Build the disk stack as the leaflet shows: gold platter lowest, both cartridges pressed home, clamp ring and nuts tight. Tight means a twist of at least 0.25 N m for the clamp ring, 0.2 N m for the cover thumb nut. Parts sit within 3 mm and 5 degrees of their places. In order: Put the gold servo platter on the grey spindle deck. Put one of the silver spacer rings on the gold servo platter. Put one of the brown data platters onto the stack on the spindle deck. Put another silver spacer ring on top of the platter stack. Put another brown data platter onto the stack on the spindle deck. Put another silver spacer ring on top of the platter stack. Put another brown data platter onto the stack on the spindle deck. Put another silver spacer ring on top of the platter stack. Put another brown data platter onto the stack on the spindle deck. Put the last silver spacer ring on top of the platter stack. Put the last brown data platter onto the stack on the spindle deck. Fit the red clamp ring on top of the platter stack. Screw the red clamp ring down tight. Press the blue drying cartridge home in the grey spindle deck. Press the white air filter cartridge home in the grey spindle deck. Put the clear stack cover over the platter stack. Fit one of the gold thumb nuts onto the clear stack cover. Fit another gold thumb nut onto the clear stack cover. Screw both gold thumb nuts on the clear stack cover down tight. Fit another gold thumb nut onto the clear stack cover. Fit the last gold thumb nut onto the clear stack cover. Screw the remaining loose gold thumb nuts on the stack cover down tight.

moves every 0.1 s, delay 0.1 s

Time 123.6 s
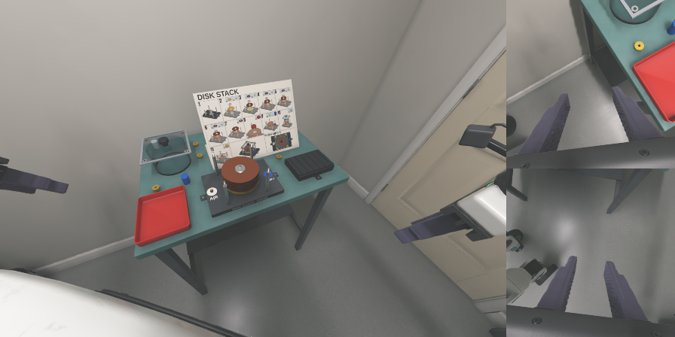C545 R587588285495599513592499538042e633554224 L375584316499591542600500501065e369558221 E515545

R532501469489500496500e509472470
R521501480493500497500
R512501489496500498500
hold
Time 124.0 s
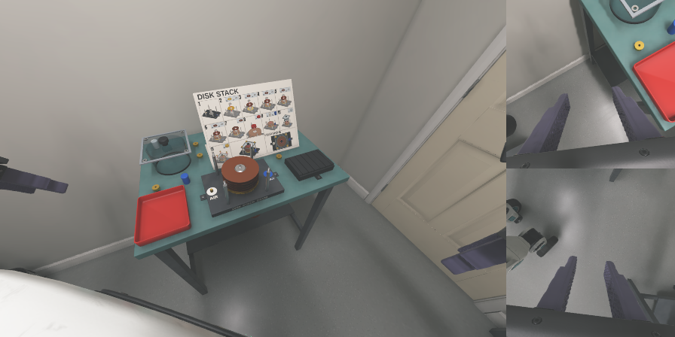C545 R597588275499600501592500538042e635546215 L375584316499591542600500501065e369558222 E515545

hold
hold
hold
hold
hold
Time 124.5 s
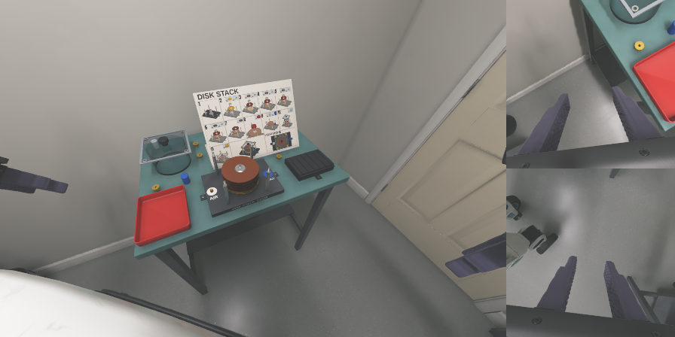C545 R597588275500600501592500538042e635546215 L375584316499591542600500501065e369558222 E515545

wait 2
L499501499
L497503496498500499500e500496496
L496505493497500498500e500492495
L494507490496499498500e500491494
L493508488494499498500e499489493
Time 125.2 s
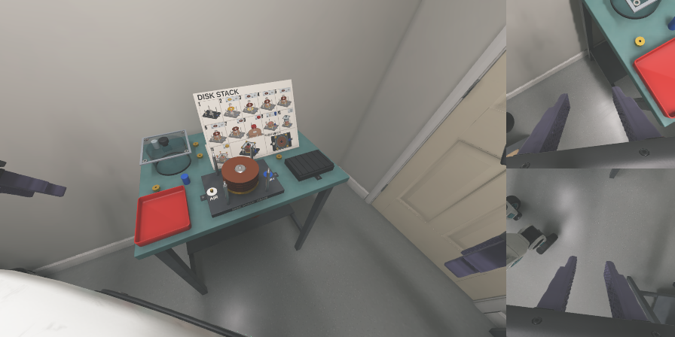C545 R597588275500600501592500538042e635546215 L373586313501592538600498501065e369556219 E515545

L491508485493499497500e499486493
L489508482493499497500e500485491
L487508480492498497500e500483490
L487507478492497496500e500478492
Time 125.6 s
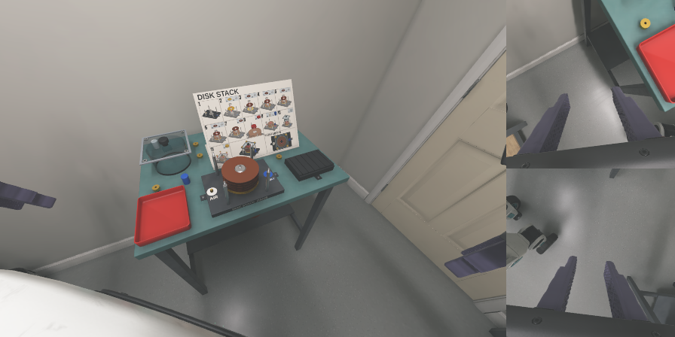C545 R597588275500600501592500538042e635546215 L368590306505596528600494504065e368549216 E515545

L486505477492497496500e501476491
L484502476491497496500e501475492
Re500499500 L482500476491496497500e502471493
L482497477492496497500e503467493
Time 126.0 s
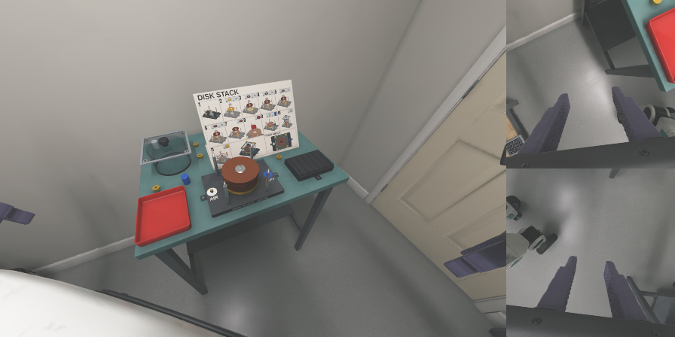C545 R597588275500600501592500538042e635546215 L361591295510598516599489510065e369538212 E515545

R500500500 L482492478493496497500e503468497
L481489479493495498500e504467499
L481486481494495498500e505464502
L482483485495495499500e506462506
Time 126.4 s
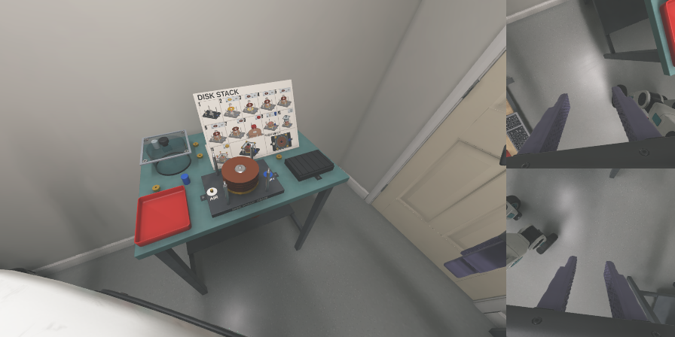C545 R597588275500600500592500538042e635546214 L353587286513599507597486518065e371523211 E515545

L482480489495496500500e507464508
L483478492496496501500e507466512
L484476496497496501500e509465514
L485475500498497502500e510465517
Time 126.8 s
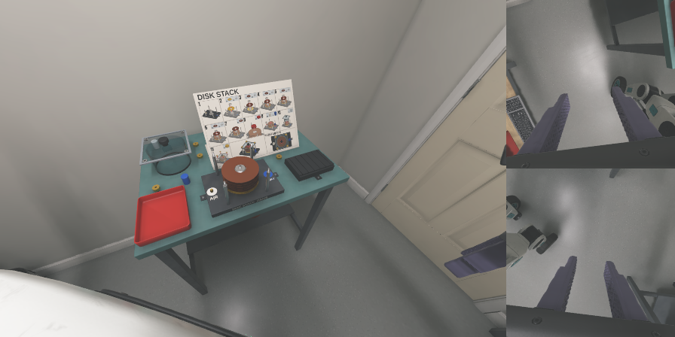C545 R597588275500600501592500538042e635546215 L346577283513599501596487525065e374508216 E515545

L486474504498498503500e510469519
L488475508499499503500e510473520
L490476511500499503500e510475521
L491477513500500503500e510477521
